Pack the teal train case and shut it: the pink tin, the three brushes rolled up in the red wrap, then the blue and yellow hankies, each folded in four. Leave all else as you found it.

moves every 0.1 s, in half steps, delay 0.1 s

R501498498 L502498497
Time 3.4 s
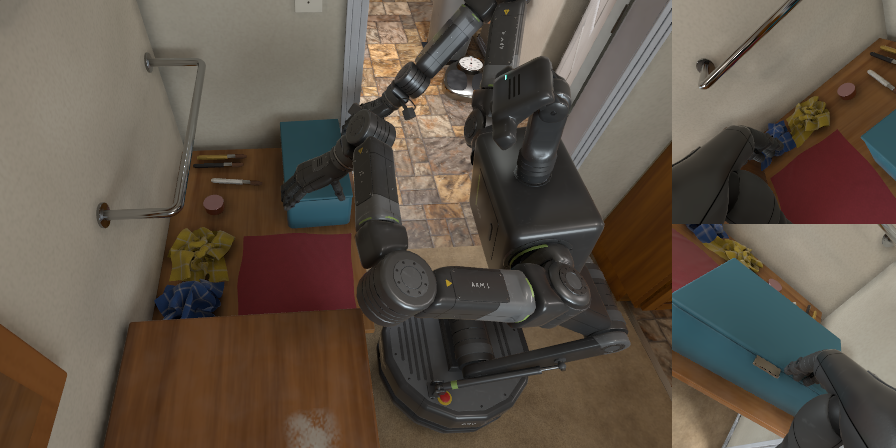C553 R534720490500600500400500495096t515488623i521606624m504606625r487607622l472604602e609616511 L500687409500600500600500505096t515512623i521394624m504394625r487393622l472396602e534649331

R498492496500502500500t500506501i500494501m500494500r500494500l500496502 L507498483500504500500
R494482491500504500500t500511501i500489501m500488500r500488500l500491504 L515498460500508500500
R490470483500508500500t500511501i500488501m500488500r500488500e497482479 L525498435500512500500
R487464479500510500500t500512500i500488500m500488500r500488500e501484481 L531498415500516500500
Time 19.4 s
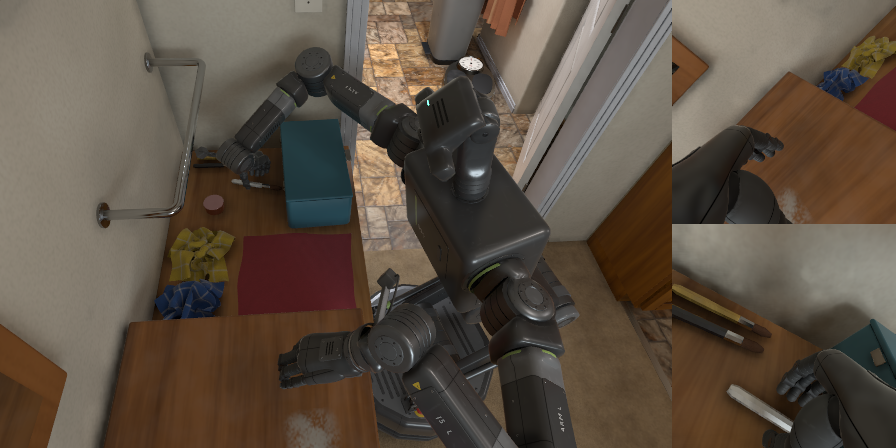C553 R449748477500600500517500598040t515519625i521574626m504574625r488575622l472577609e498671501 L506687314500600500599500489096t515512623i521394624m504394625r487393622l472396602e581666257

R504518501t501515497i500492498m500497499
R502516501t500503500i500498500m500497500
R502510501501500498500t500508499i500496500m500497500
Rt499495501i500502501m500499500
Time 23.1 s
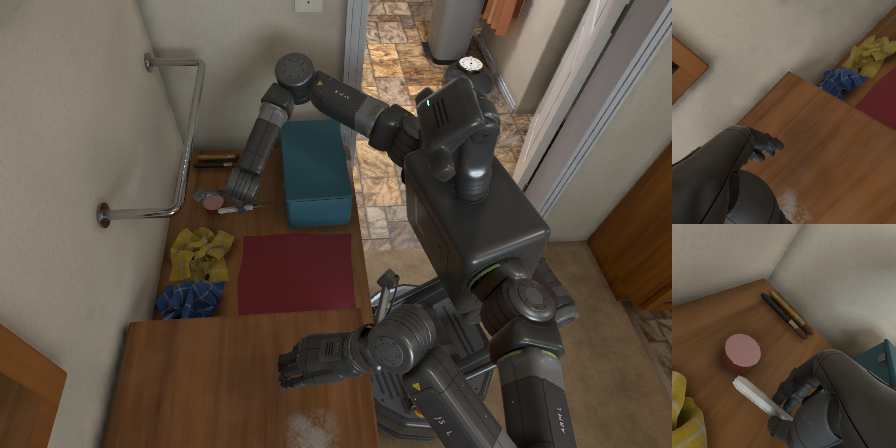C553 R447740441499600500469499595011t515533625i521559626m504559625r487557622l472555609e486665484 L506687314500600500599500489096t515512623i521394624m504394625r487393622l472396602e581666257

R524494422500470500500
R528496423500468500500
R530496428500468500500
R529496435498470499500e487490459
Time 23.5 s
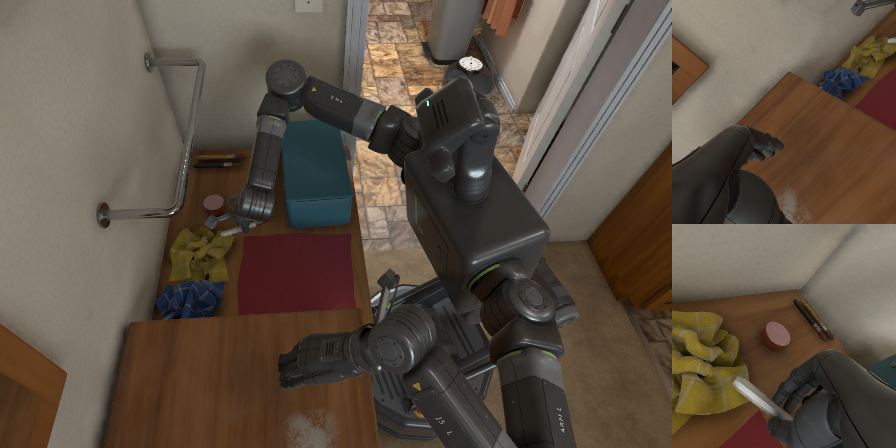C553 R452740424500600500448499586011t515533624i521559626m504559625r487557622l472555609e481664474 L507687314500600500599500489096t515512623i521394624m504394625r487393622l472396602e581666257

R531496444498470499500
R530496453500470500500
R531498461499470502500
R532498466499470502500
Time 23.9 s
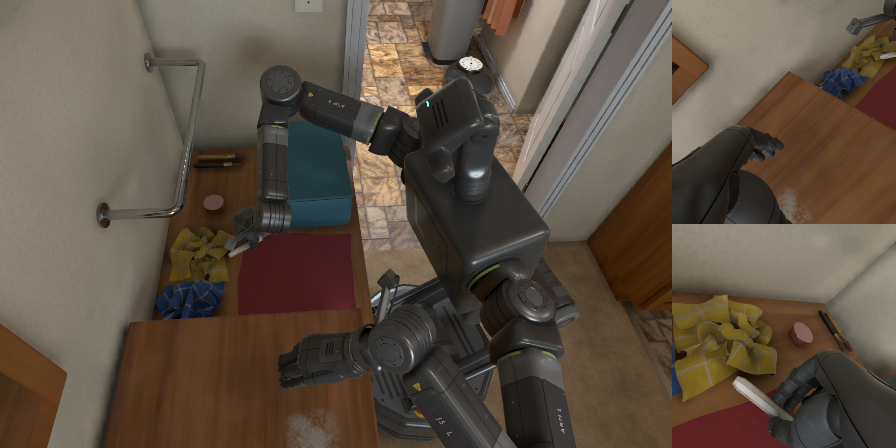C553 R458739412500600500431500572011t515533624i521559626m504559625r487557622l472555609e478662466 L507687314500600500599500489096t515512623i521394624m504394625r487393622l472396602e581666257

R537498470498468499500
R541500472498466499500
R544500474500466500500e498492489
R546502475500466500500e497492486
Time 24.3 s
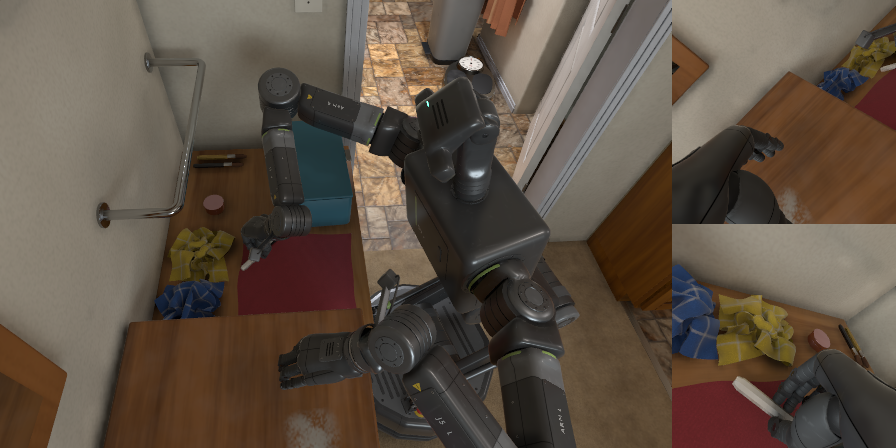C553 R465739405500600500416500554011t515533624i521559626m504559625r487557622l472555609e478662464 L507687314500600500599500489096t515512623i521394624m504394625r487393622l472396602e581666257

R547500477500464500500t498515495i500489496e498494489
R548504479500464500500e498498489
R550502480500466500500
R550504483500468500500
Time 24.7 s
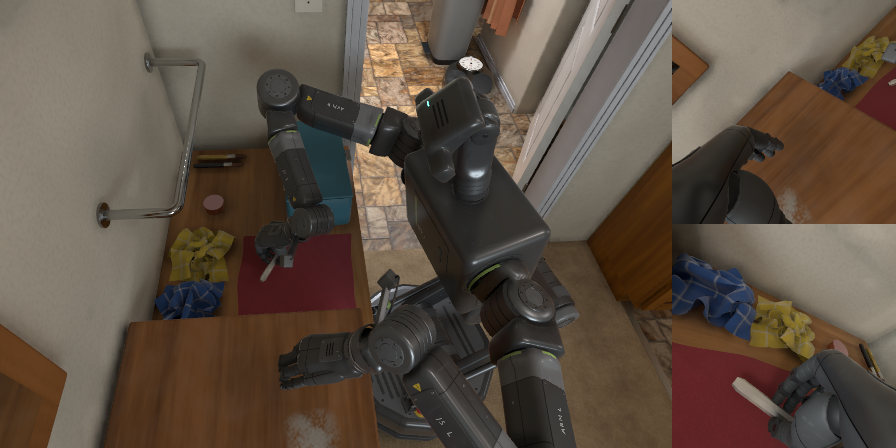C553 R475740400499600500405500531011t514532624i522558626m504559625r487557622l472555609e477661461 L507687314500600500599500489096t515512623i521394624m504394625r487393622l472396602e581666257

R547504484498468499500
R543504486498470499500
R541504489500472500500
R538506490500474500500
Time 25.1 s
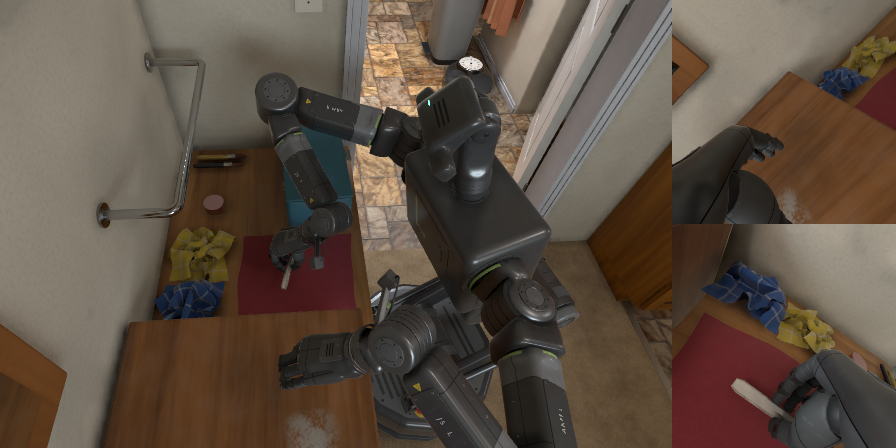C553 R484741396500600499400500509011t514532624i522558626m504559625r487558622l472555609e477661458 L507687314500600500599500489096t515512623i521394624m504394625r487393622l472396602e581666257

R534506492500478500500e497500483
R531508494500482500500
R525512495500484500500t500515496i499491497r501498499
R522518496500486500500
